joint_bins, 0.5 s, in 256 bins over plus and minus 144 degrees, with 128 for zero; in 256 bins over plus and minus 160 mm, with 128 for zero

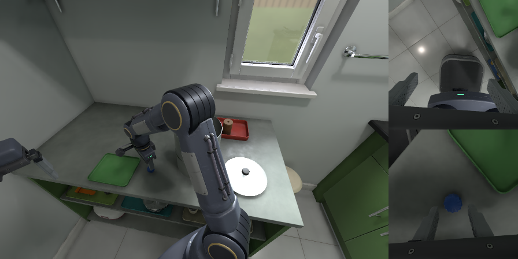R joints -22 35 -21 95 -10 54 -79, 488 -188 58, 0 0 -100, 100 -2 0, 46. L joints -27 18 2 75 -18 96 28, 429 122 311, 0 0 -100, 0 -100 0, 110. Torso joints 412. Base. Head -43 42. Camera 34 -57 653, 55 -50 -67, -68 -74 0

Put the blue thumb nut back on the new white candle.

129 130 128 129 128 125 127 106 128 128 128 128 128 128 128 255 128 128 128 128 128 128
